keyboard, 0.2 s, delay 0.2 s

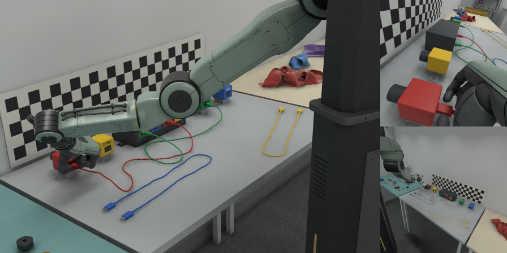R -361 706 1390, -28 92 29, 71 0 70, 14, tips 19 32 128, 23 77 131, 8 53 79, -14 51 69. Base. Camera 744, -1 39 92, 100 3 0

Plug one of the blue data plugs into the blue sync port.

> d6 r11 s5 x2 thumb 0 1 0 middle 0 0 1 ring 0 0 1
